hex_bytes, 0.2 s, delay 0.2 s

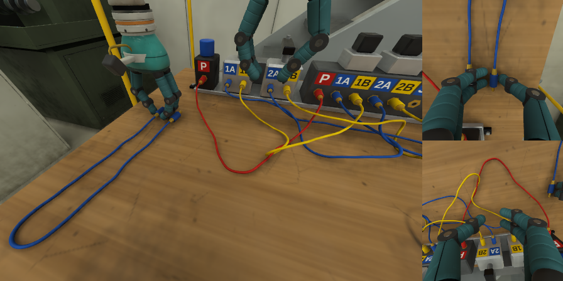R 91 80 246, 0 100 -1, -91 0 41, 25, tips 0 -21 145, 12 20 146, -12 20 147. L -120 186 306, 0 100 0, -93 0 36, 18, tips 0 18 145, 12 -17 147, -12 -17 147. Base. Head 0 43. Camera 203, 0 68 73, 100 0 0

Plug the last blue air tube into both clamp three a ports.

800800800800800800CDB800800800800800800800800800800800800800800800FFF8008037FB80081E8008007FC801800800800800800
